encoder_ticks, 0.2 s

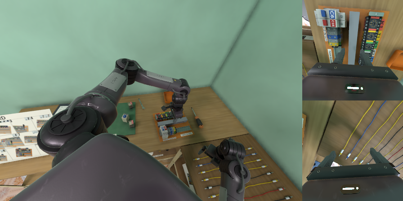R joints 0 -3 -15 103 -10 -104 25, 432 -102 59, 0 0 -100, 0 -100 0, 110. L joints 84 38 -106 86 -70 -4 101, 508 205 84, 0 0 -100, 59 81 0, 48. Torso joints 802. Base. Head 43 48. Camera 114 55 711, 49 46 -75, 68 -73 0
2050,2019,1874,3220,1929,866,2338,110,3000,2484,843,3023,1257,2005,3198,48,802,0,0,2048,2537,2595

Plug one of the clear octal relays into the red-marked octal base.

2050,2019,1873,3220,1929,865,2339,110,3037,2560,844,3120,1229,2007,3119,48,802,0,0,2048,2537,2595
